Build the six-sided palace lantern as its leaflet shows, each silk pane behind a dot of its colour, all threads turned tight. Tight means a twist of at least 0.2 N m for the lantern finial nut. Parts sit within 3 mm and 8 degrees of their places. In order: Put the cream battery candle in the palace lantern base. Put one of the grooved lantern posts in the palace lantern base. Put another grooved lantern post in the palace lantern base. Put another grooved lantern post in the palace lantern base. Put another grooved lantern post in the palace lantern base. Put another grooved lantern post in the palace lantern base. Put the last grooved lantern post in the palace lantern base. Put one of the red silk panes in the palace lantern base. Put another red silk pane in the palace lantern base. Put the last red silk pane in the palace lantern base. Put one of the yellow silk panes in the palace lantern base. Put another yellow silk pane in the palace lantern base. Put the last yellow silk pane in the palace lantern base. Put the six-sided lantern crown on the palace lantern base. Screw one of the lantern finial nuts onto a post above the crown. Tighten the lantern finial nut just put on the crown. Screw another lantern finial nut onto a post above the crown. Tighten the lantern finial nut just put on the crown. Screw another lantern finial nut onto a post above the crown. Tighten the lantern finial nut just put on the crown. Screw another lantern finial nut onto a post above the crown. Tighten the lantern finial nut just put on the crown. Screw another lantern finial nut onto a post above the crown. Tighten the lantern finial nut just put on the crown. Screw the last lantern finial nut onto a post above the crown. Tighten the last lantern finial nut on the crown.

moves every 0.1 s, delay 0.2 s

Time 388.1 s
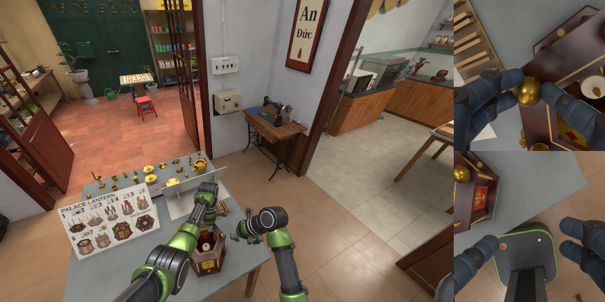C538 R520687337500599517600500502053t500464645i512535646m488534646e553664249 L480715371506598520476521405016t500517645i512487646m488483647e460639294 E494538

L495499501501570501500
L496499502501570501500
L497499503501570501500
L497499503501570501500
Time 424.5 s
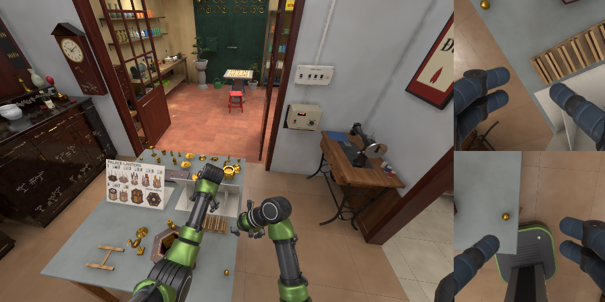C538 R520675337500599517600500502053t500464645i512535646m488534646e552664255 L479679373510599490428514568035t500527646i512475646m488474646e461645287 E494538

B510440556
B510437558
B510436559
B511437559
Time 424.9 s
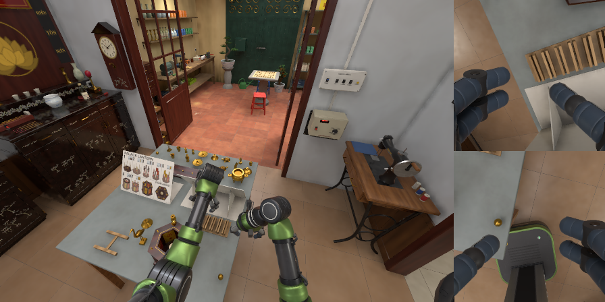C538 R520675337500599517600500502053t500464645i512535646m488534646e550664254 L479679373511599490428514568035t500527646i512475646m488474646e460645287 E494538

B511438557
B510440555
B508443552
B508448548
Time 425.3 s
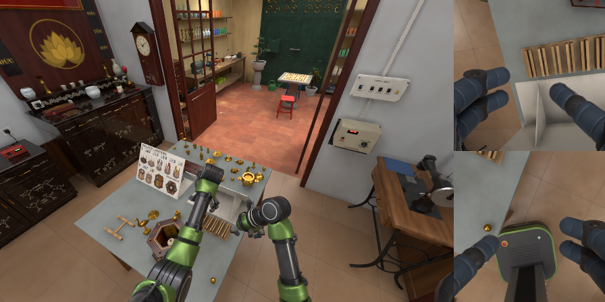C538 R520675337500599517600500502053t500464645i512535646m488534646e551664255 L479679373510599490428514568035t500527646i512475646m488474646e460645287 E494538

B507454543
B506461537
B504467530
B503475523
